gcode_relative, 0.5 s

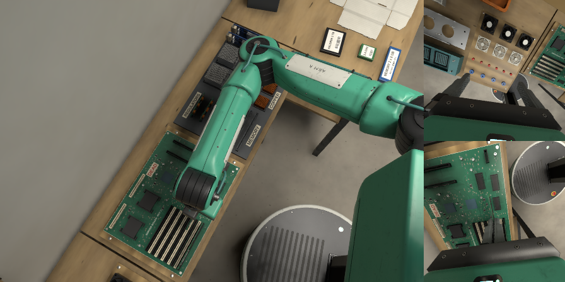R 476 -41 75, 1 0 -100, -97 22 0, 2. L 511 333 224, 0 0 -100, 0 -100 0, 110. Base. Camera 399 98 981, 10 -33 -94, -96 -27 0

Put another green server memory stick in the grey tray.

T1 G91 G1 X-21.8 Y-116.6 Z-0.2 A0.0 B0.0 C0.0 S0.3
